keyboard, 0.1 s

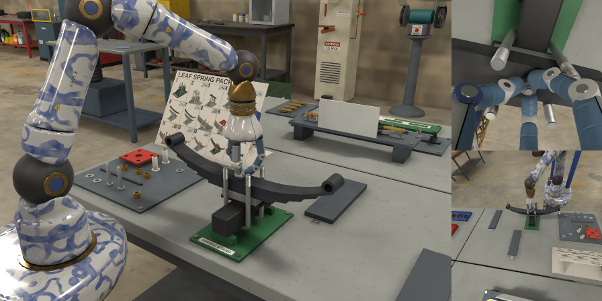R 34 424 905, 0 100 -1, 59 -1 -81, 10, tips 0 -12 145, 16 1 145, -8 9 145. Base. Camera 1441, -1 38 93, 100 2 0

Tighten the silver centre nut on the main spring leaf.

> w1 e5 z30 thumb 0 1 -3 index -2 1 -3 middle 1 -1 -3
